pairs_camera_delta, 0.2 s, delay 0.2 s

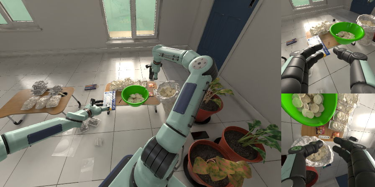R 112 -161 1005, -6 44 89, -17 -89 43, 30, tips 0 -27 176, 15 26 178, -15 25 178. L -280 82 853, 26 -21 94, 95 21 -21, 30, tips 0 27 177, 15 -26 178, -15 -25 178. Camera 1098, 0 -72 -69

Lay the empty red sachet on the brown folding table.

done
